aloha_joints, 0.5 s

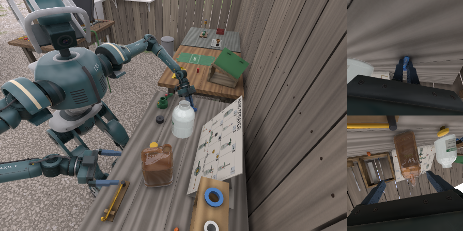R joints 61 84 -88 137 -25 -16 -83, 428 -183 154, 75 61 -25, -63 78 0, 110. L joints 69 94 -96 103 -75 28 -27, 432 455 19, 56 -27 -79, 40 92 -2, 11. Torso joints 304. Base. Camera 774 -383 746, -36 64 -68, 86 51 3
[1.210, 1.637, -1.677, 1.802, -1.316, 0.487, -0.474, 0.10, 1.066, 1.473, -1.536, 2.392, -0.432, -0.282, -1.446, 1.00, 0.304, 0.000, 0.000, 0.000]

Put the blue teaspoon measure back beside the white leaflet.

[1.209, 1.639, -1.679, 1.803, -1.308, 0.477, -0.484, 0.24, 1.066, 1.473, -1.536, 2.392, -0.432, -0.282, -1.446, 1.00, 0.304, 0.000, 0.000, 0.000]
